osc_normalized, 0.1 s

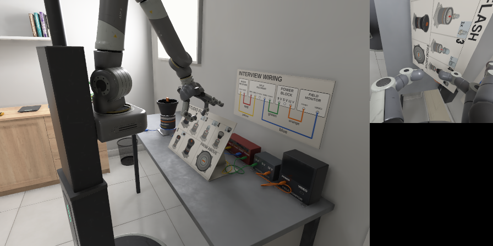R 435 -89 274, 28 -18 -94, 95 -9 30, 31, tips 0 -28 158, 30 125 157, 0 26 160, -30 124 157. Base. Camera -235 -783 579, 61 72 -33, 77 -64 1

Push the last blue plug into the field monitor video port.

[-0.026, 0.158, -0.026, 0.008, 0.011, -0.056, 0.59, 0.000, 0.000, 0.000, 0.000, 0.000, 0.000, 0.000, 0.000, 0.000, 0.000, 0.000, 0.000, 0.000, 0.000, 0.000]
